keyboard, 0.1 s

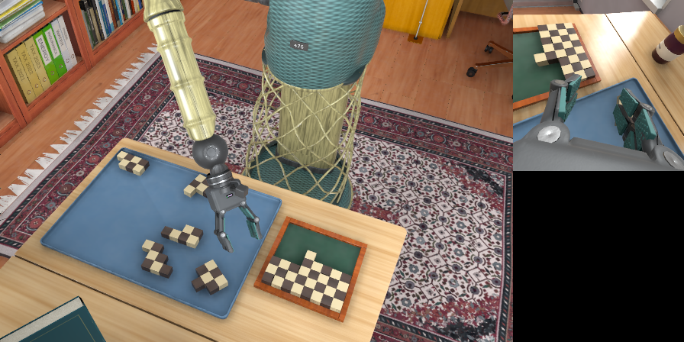R -20 951 640, 33 74 -58, -87 -1 -50, 67. Camera 1057, 1 74 67, 100 -2 0

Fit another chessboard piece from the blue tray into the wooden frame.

> a11 w5 e4
